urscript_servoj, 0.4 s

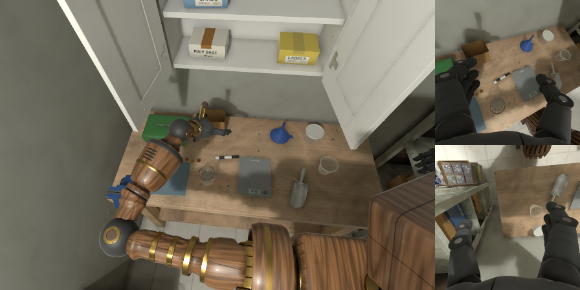R joints -5 145 117 -40 64 107, 436 -369 450, 0 0 -100, 0 100 0, 126, tips 0 -75 145, 23 74 147, 0 74 147, -23 74 147. L joints 6 88 113 -82 50 -94, 573 403 385, 62 -38 -69, -44 -89 10, 105, tips 0 62 145, 23 -60 147, 0 -60 147, -23 -60 147. Torso joints 860. Camera 26 314 1145, 51 8 -85, 11 -99 -2
servoj([-0.0815, 2.5293, 2.0381, -0.6895, 1.1144, 1.8635]) # right
rq_move(0) # right
set_thumb([0.000, -0.075, 0.145]) # right
set_index([0.023, 0.074, 0.147]) # right
set_middle([0.000, 0.074, 0.147]) # right
set_ring([-0.023, 0.074, 0.147]) # right
servoj([0.0971, 1.5273, 1.9679, -1.4267, 0.8750, -1.6373]) # left
rq_move(43) # left
set_thumb([0.000, 0.062, 0.145]) # left
set_index([0.023, -0.060, 0.147]) # left
set_middle([0.000, -0.060, 0.147]) # left
set_ring([-0.023, -0.060, 0.147]) # left
set_torso([0.860])

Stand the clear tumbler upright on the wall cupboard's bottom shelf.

servoj([-0.0842, 2.5306, 2.0405, -0.6905, 1.1102, 1.8655]) # right
servoj([-0.1130, 1.3372, 1.9562, -1.5613, 0.5240, -1.8242]) # left
set_index([0.023, -0.061, 0.147]) # left
set_middle([0.000, -0.061, 0.147]) # left
set_ring([-0.023, -0.061, 0.147]) # left
set_torso([0.861])
